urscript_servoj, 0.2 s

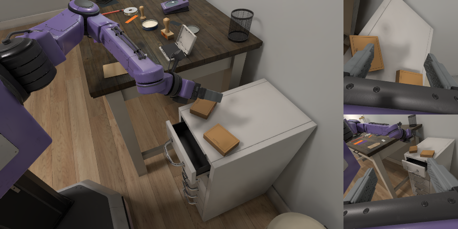R joints 148 69 23 134 30 -46 83, 360 -71 894, -4 99 -13, 100 3 -4, 94. L joints 99 109 64 137 -6 81 94, 433 502 742, 63 54 -55, 77 -49 41, 94. Torso joints 532. Camera 543 18 1212, -30 59 -75, 92 39 -6
servoj([2.5865, 1.1985, 0.4064, 2.3415, 0.5316, -0.8084, 1.4454]) # right
rq_move(0) # right
servoj([1.7224, 1.9047, 1.1098, 2.3919, -0.1089, 1.4080, 1.6418]) # left
rq_move(0) # left
set_torso([0.532])

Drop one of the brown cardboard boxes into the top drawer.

servoj([1.7290, 1.8018, 1.1445, 2.3238, 0.0346, 1.6066, 1.5313]) # left
